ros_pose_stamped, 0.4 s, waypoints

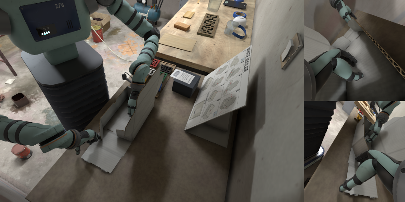R 436 -121 20, 0 -6 -100, -6 100 -6, 60, tips 13 -10 103, 13 88 104, 5 37 62. L 408 121 15, 5 4 -100, -60 80 0, 31, tips 13 -18 105, 18 -64 105, 4 -61 105. Base. Camera 819 -174 665, -47 47 -75, 66 75 6
right_pose: {position: {x: 0.4355, y: -0.1210, z: 0.0202}, orientation: {x: 0.031, y: -0.999, z: 0.028, w: 0.003}}
right_gripper: {position: 0.0602}
right_thumb: {thumb_x: 0.0126, thumb_y: -0.0103, thumb_z: 0.1030}
right_index: {index_x: 0.0132, index_y: 0.0883, index_z: 0.1041}
right_middle: {middle_x: 0.0051, middle_y: 0.0368, middle_z: 0.0623}
left_pose: {position: {x: 0.4081, y: 0.1214, z: 0.0153}, orientation: {x: -0.313, y: 0.949, z: 0.010, w: 0.028}}
left_gripper: {position: 0.0314}
left_thumb: {thumb_x: 0.0126, thumb_y: -0.0183, thumb_z: 0.1047}
left_index: {index_x: 0.0179, index_y: -0.0639, index_z: 0.1050}
left_middle: {middle_x: 0.0039, middle_y: -0.0605, middle_z: 0.1051}
base: {forward: 0.0000, left: 0.0000, turn_left: 0.000}

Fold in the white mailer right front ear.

right_pose: {position: {x: 0.4489, y: -0.0691, z: 0.0205}, orientation: {x: 0.030, y: -0.999, z: 0.028, w: 0.001}}
right_gripper: {position: 0.0600}
right_thumb: {thumb_x: 0.0131, thumb_y: -0.0102, thumb_z: 0.1027}
right_index: {index_x: 0.0125, index_y: 0.0889, index_z: 0.1040}
right_middle: {middle_x: 0.0051, middle_y: 0.0369, middle_z: 0.0626}
left_pose: {position: {x: 0.4082, y: 0.1214, z: 0.0049}, orientation: {x: -0.315, y: 0.949, z: 0.004, w: 0.028}}
left_gripper: {position: 0.0167}
left_thumb: {thumb_x: 0.0174, thumb_y: -0.0234, thumb_z: 0.1045}
left_index: {index_x: 0.0179, index_y: -0.0639, index_z: 0.1060}
base: {forward: 0.0000, left: 0.0001, turn_left: 0.000}
